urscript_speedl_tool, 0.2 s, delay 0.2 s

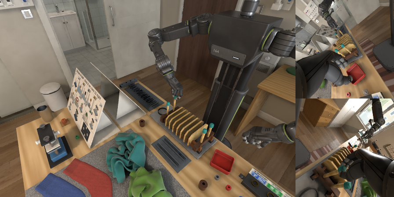R 148 562 679, -5 99 -11, 75 -4 -66, 11, tips 13 28 104, 20 53 105, 5 51 105, -8 35 47, -18 35 43. L 417 548 357, 0 100 -1, 77 -1 -64, 29, tips 13 -19 104, 20 -60 105, 5 -60 105, -8 -34 55, -18 -33 50. Base. Camera 734, -1 65 76, 100 2 0

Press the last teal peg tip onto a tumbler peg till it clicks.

speedl(in_tool([0.000, 0.000, 0.016, 0.00, 0.00, 0.00]), a=5) # right
rq_move(255) # right
set_thumb([0.000, 0.000, 0.000]) # right
set_index([0.000, 0.000, 0.000]) # right
set_middle([0.000, 0.000, 0.000]) # right
set_ring([0.000, 0.000, 0.000]) # right
set_little([0.000, 0.000, 0.000]) # right
speedl(in_tool([0.000, 0.000, 0.000, 0.00, 0.00, 0.00]), a=5) # left
rq_move(164) # left
set_thumb([0.000, 0.000, 0.000]) # left
set_index([0.000, 0.000, 0.000]) # left
set_middle([0.000, 0.000, 0.000]) # left
set_ring([0.000, 0.000, 0.000]) # left
set_little([0.000, 0.000, 0.000]) # left
set_base([0.000, 0.000, 0.00])
